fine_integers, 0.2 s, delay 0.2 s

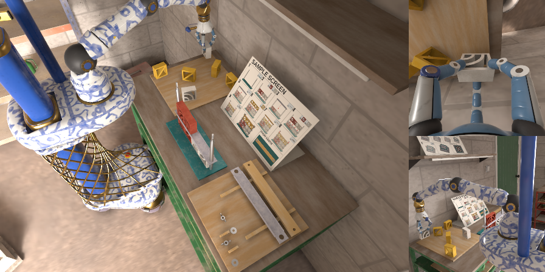R 688 161 122, 6 -2 -100, 63 77 2, 45, tips 0 -32 146, 29 16 147, -23 13 148. Base. Camera 83 -930 992, 28 51 -81, 88 -48 0
68831,16139,12218,10406,29024,10,4490,0,-3231,14585,2866,1572,14664,-2276,1330,14773,0,0,0

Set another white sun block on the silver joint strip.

65798,10321,18650,10175,29174,47,3012,0,-2805,14459,2036,1822,14487,-744,469,14097,3,2,0
